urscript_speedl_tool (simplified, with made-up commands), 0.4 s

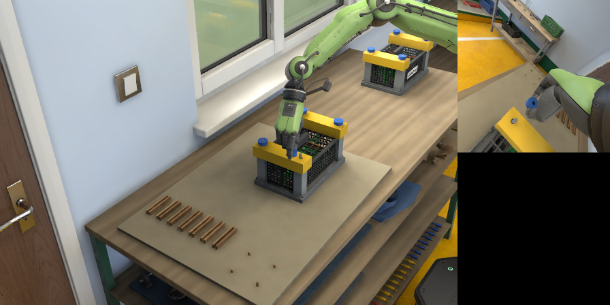R 127 838 1257, -1 100 0, -38 -1 -93, 12, tips 15 28 124, 15 67 125, 7 45 63, -10 43 56. Base. Camera 1037, -3 55 83, 100 6 0

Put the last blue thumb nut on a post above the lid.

speedl(in_tool([0.001, -0.002, -0.002, -0.01, 0.00, 0.00]), a=5)
rq_move(255)
set_thumb([0.000, 0.000, 0.000])
set_index([0.000, 0.000, 0.000])
set_middle([0.000, 0.000, 0.000])
set_ring([0.000, 0.000, 0.000])
set_base([-0.113, 0.000, 0.007])
